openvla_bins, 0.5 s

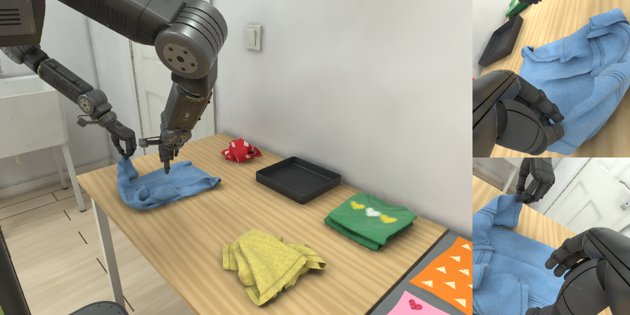R -203 19 963, -11 83 54, -31 -55 78, 46, tips 13 10 105, 18 68 105, 3 68 106, -10 69 102, -23 71 92. L -373 -7 1129, 1 91 42, -96 -11 25, 0, tips 13 -37 103, 19 -48 105, 4 -45 104, -10 -42 102, -24 -44 92. Base. Camera 1311, -1 -91 -42

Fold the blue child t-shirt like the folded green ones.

107 131 149 110 71 76 145 128 128 128 128 128 128 128 128 128 128 128 128 128 128 128 128 128 128 128 128 128 0 128 128 128 128 128 128 128 128 128 128 128 128 128 128 128 128 128 128
